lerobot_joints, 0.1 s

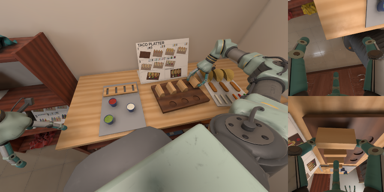R joints 70 83 -73 65 -103 107 -10, 389 -607 90, 9 36 -93, -74 65 18, 91, tips 0 -59 146, 47 31 147, -39 23 147. L joints 100 58 -90 128 -118 114 -57, 381 260 168, 0 0 -100, 0 -100 0, 142, tips 0 82 147, 71 -41 147, -71 -41 147. Torso joints 374. Base. Head -29 50. Camera 92 -39 554, 56 -31 -77, -48 -88 0
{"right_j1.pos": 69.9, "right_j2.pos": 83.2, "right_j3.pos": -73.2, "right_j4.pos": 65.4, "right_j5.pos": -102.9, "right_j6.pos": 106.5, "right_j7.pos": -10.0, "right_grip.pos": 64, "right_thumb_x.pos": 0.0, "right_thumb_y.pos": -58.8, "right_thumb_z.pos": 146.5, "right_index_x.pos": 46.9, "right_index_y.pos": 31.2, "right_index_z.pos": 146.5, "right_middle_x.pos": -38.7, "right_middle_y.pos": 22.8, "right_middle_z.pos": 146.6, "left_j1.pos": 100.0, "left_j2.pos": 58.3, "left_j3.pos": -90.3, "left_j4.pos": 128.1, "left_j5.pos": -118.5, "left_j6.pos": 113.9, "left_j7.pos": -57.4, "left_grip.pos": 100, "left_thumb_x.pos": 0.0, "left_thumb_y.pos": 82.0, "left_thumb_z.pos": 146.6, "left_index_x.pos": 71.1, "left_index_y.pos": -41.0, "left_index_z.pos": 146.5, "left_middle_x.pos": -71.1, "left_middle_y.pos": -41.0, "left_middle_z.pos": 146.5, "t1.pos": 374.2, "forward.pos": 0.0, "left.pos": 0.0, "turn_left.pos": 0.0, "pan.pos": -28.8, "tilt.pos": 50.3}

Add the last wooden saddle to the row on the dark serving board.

{"right_j1.pos": 69.8, "right_j2.pos": 82.5, "right_j3.pos": -73.5, "right_j4.pos": 64.4, "right_j5.pos": -103.2, "right_j6.pos": 107.0, "right_j7.pos": -12.0, "right_grip.pos": 54, "right_thumb_x.pos": 0.0, "right_thumb_y.pos": -52.6, "right_thumb_z.pos": 146.7, "right_index_x.pos": 41.9, "right_index_y.pos": 24.2, "right_index_z.pos": 146.5, "right_middle_x.pos": -38.9, "right_middle_y.pos": 23.1, "right_middle_z.pos": 146.6, "left_j1.pos": 100.0, "left_j2.pos": 58.3, "left_j3.pos": -90.4, "left_j4.pos": 128.0, "left_j5.pos": -118.5, "left_j6.pos": 113.9, "left_j7.pos": -57.4, "left_grip.pos": 100, "left_thumb_x.pos": 0.0, "left_thumb_y.pos": 82.0, "left_thumb_z.pos": 146.6, "left_index_x.pos": 71.1, "left_index_y.pos": -41.0, "left_index_z.pos": 146.5, "left_middle_x.pos": -71.1, "left_middle_y.pos": -41.0, "left_middle_z.pos": 146.5, "t1.pos": 374.2, "forward.pos": 0.0, "left.pos": -0.1, "turn_left.pos": 0.0, "pan.pos": -28.7, "tilt.pos": 50.3}
